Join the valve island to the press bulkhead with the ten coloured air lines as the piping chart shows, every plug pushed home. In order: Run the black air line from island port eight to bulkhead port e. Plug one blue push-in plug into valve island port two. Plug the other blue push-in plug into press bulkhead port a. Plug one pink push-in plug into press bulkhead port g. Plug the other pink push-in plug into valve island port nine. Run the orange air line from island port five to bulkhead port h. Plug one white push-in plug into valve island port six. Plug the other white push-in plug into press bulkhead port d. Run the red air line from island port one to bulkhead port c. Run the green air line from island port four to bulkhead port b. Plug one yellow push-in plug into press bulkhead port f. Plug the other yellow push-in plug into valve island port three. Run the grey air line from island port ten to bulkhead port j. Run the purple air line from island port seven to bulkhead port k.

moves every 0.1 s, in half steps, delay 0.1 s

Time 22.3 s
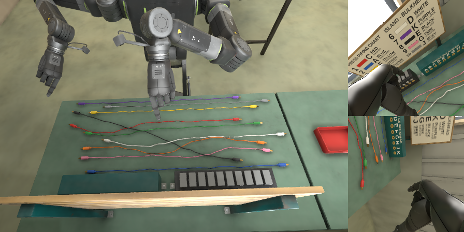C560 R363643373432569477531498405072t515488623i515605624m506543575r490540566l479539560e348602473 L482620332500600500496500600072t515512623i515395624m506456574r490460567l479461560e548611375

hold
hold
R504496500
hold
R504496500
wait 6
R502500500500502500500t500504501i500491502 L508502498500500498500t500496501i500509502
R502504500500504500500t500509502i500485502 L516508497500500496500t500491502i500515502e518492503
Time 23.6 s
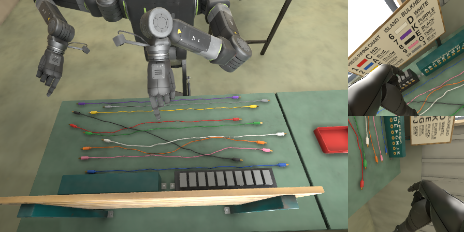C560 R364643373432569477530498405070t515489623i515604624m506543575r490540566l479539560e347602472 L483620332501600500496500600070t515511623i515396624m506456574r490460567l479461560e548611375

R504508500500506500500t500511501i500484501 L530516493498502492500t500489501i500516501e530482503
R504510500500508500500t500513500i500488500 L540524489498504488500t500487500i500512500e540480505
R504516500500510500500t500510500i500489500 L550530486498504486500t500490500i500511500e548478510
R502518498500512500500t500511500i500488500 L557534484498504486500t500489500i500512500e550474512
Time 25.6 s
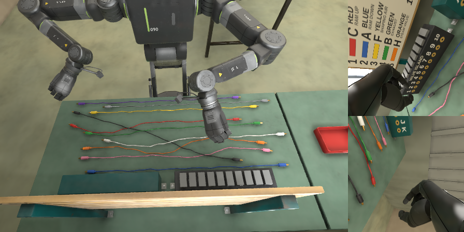C560 R364664372428570506489498401008t515530625i515563625m506543575r490540566l478539559e345609445 L540658316555583493510502599008t515470625i515437625m506456575r490460566l479461560e583616388

R502520500500512500500 L560538486497504482500
R502520500500514500500 L558538486499504484500
R502520498500514500500 L558540486499504484500
R502522498500512500500 L556542486499502484500
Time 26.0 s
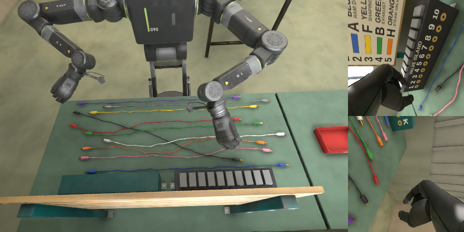C560 R364668372429570513480498402008t515530625i515563625m506543575r490540566l478539559e345612439 L553666313565576490513502599009t515470625i515437625m506456575r490460566l479461560e586619391

R500528500500510500500 L548546488498502486500
R502536500500506500500 L536548489498502490500
R502546500500504500500 L522554491498502494500e498520504
R502556502 L514560492498502496500e492520500
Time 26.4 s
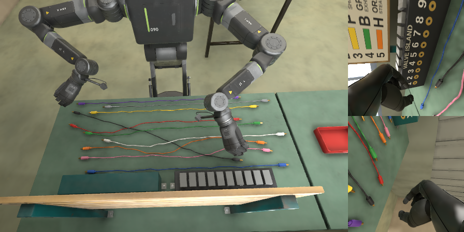C560 R364675372430570517475498403008t515530625i515563625m506543575r490540566l478539559e346614436 L561674310570570489514501599009t515470625i515437625m506456575r490460566l479461560e587623392

R502562502 L506562494
R502564502500500500500 L502564496
R502556502 L500558496
R502548500 L500550498
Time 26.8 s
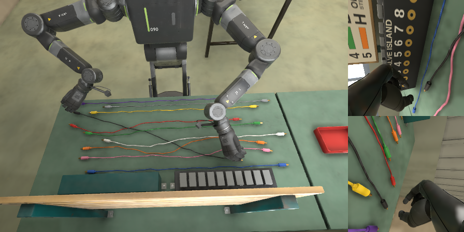C560 R364688372430570517474498403008t515530625i515563625m506543575r490540566l478539559e348618431 L562688309571569488515502599009t515470625i515437625m506456575r490460566l479461560e585628392

R502534500 L502536500
R502522502 L502522500
R502508502 L502508500
hold
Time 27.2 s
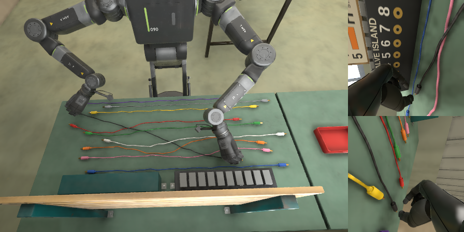C560 R364695372430570517474498403008t515530625i515563625m506543575r490540566l478539559e349622429 L562695308571569488515502599009t515470625i515437625m506456575r490460566l479461560e582633392

hold
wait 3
R500496502 L502496502
hold
hold
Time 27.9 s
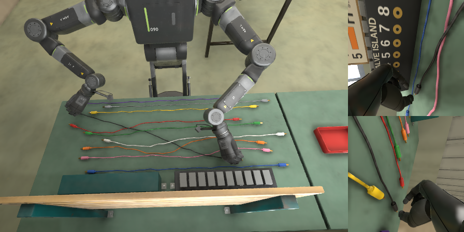C560 R364695372430570517474498403008t515530625i515563625m506543575r490540566l478539559e349622429 L562695308571569488515502599009t515470625i515437625m506456575r490460566l479461560e582632392

R502498502
hold
L502500502t500501500i499498500
R502502502 L502504502t500502500i499497500
R500506502 L500508502i500497500
R500512504 L500514502i500498500
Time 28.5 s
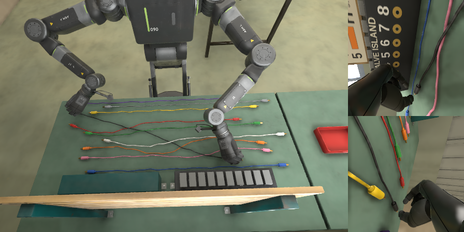C560 R364696372430570517474498403008t515530625i515563625m506543575r490540566l478539559e349622429 L562695308571569488515502599010t515471625i515435625m506456575r490460566l479461560e582633392

R500516504 L500518502
R502516502 L500518502
R502514502 L500514500t500498500i500501500
R502512502 L502512500t501494499i501505499m500500499l500500499e494500496
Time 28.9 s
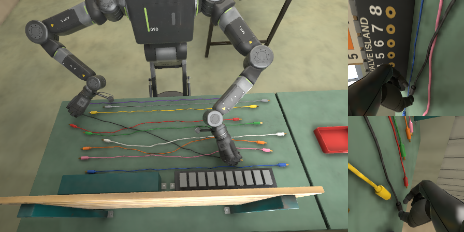C560 R364699372430570517474498403008t515530625i515563625m506543575r490540566l478539559e349623428 L561699308571569488515502599012t515472625i515434625m506456575r490460566l479461560e581635392

R500508502 L502510502t500498500i500502500l500501500
R502504500 L502506502l500500501
R502502502 L500504502l500500501
R502502502
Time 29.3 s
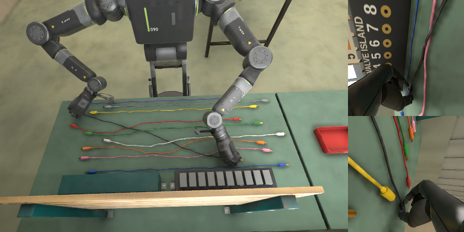C560 R364701372430570517474498403008t515530625i515563625m506543575r490540566l478539559e350624427 L562701308571569488515502599008t515469625i515436625m506456574r490460566l479461560e580635391

hold
Lt501501500
Rt501500500
hold
Rt501506500i500495500 Lt501495500i500505500
R500498502
Rt501506500i501494500 Lt501494500i501506500
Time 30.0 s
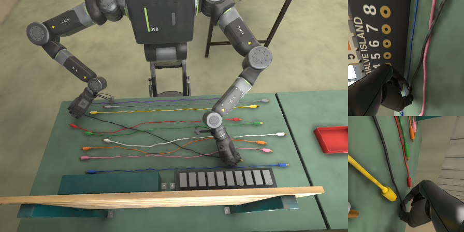C560 R364702372430570517474498403008t514531625i515562626m506543575r490540566l478539559e350624427 L561701308571569488515502599008t514470625i515437626m506456574r490460566l479461560e580635391

Rt501502500 L504498500t501495500i501506500
Rt501507497i501492497m500500499r500500499l501500499 Lt501494498i501506498l500500499
Rt502514495i502486495m500500497r500500497l501500497 Lt502488496i502512495m500500497r500500497l501500497
Rt502519493i503483493 Lt501490496i501509496
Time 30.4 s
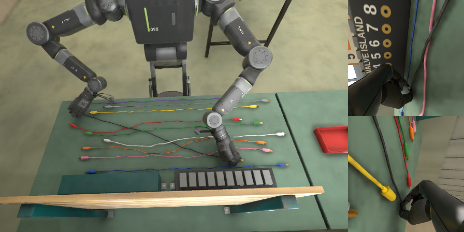C560 R364701372430570517474498403003t514534625i516559626m506543574r490540566l478539559e350624427 L562701308571569488515502599002t515466625i516441626m506456574r490460566l478461560e580635391

Rt502513496i502489496m500500497r500500497 Lt501492498i501507498m500500497r500500497
Rt502510497i502490497m500500497r500500497l501500498 Lm500500497r500500497l501500497
R502500502t501507498i501493498m500500497l501500498 L500500502i501507498m500500497r500500497
Rt501508497i501492497m500500497r500500497l500500498 Lm500500497r500500497
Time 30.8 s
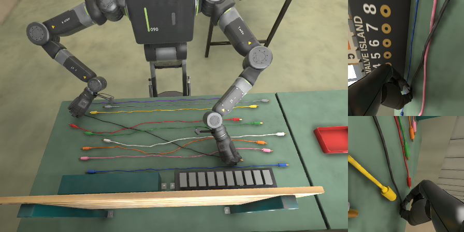C560 R363701372430570517474498403001t514535624i516558625m506544571r490540562l479539556e350624427 L562701308571569488515502599002t515466624i516441626m506456570r490460562l479461557e580635391

Rt501510497i501490496m500500497r500500497l500500498 Lm500500497r500500497l500500498
Rt502512497i502488496m500500497l500500498
Rt502514496i502486495m500500497r500501498l500501498 Lm500500497r500499498l500499498
Rt502515495i502485495m500500497l500501498
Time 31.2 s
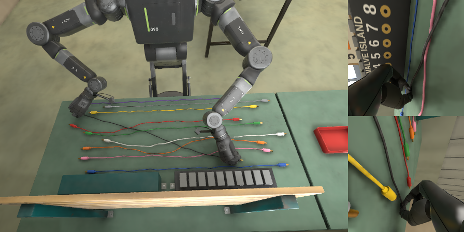C560 R363702372430570517474498403001t514535624i516558625m506544567r491540559l479540553e350624427 L562701308571569488515502599002t514466625i516441626m507456567r491461559l479461553e580635391

Rt503520493i504481492m500500497r499501498 Lt502491497i502509497m500499498l500499499
R502496498t503523491i504477490m500501498r499501499l500501499 L500496500t502486495i502514495r499498499l500499499
R502490496m500501498r499501499 L500490500t502482493i503517493m500500499
R506482490500496500500t504523490i502477489r500501499l500501499 L498480500500502500500t502485495i503515494m500500499l500499499
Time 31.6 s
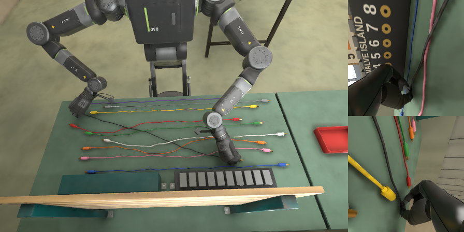C560 R363701372430570517474498403000t514536624i519558625m507545563r490541557l478541551e350624427 L561701308571569488515502599001t515465624i516442626m507455564r490459557l479459552e580635391

R507472482500492500500i501477489r500501499e498486498 L498472502500506500500t502491497i502510496m500500498r500499499
R511464468500486500500t507516494i500483493r500501499e498482496 L498466504500510500500r500499499l500499499
R515462456500480500500t506510497i500490496r500501499 L498464504500514500500r500499499
R518462441500474502500t506511497i501490497 L494462504500520502500t501490497i501510497
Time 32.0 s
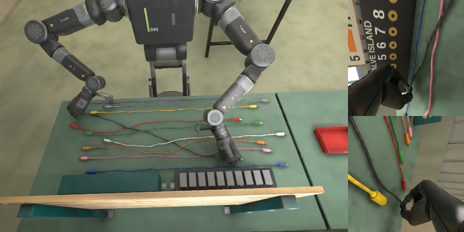C560 R365697368430570513480498402001t512536624i517558625m507545562r490542556l478542551e349622427 L561697308571569485519502598002t515465624i516442625m507455563r490458556l478458551e583633392

R520462429500470500500 L492464504500524502500
R523462421498466500500t502512497 L492464504500526500500
R525464419498462500500t501514496i502486495 L490464504500526500500
R527466419500462500500t501516495i503484494 L490466506500528500500
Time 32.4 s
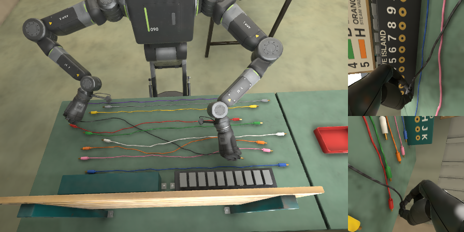C560 R369689353428569499500498400002t517535624i516559626m507545562r490543555l478542551e350620425 L559689308567570474535502594002t515465624i516442625m507455562r490457556l478458551e589628395

R530468425500462500500t501518493i503481492 L486470506500528500500
R538476433498462500500t502520492i504479491 L482478505500528500500
R546484439498462500500t502523491i504477490 L476484505500528500500e514482508
R552490448498464500500t502524490 L472490503500526502500e510484504
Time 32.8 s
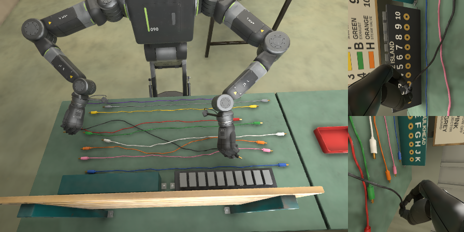C560 R375683336431569479528499404001t516536624i516558625m507545562r490543555l478542551e351620422 L555683308560569461553502585002t515465624i516442625m507455562r490457556l478458551e594624398

R558492452500462500500i502476489e511496472 L468494503500528502500
R559496456500462498500 L466498505500528500500
R562494454500462498500t506522491 L466494503500528500500
R561498456500464500500 L468498503500528500500
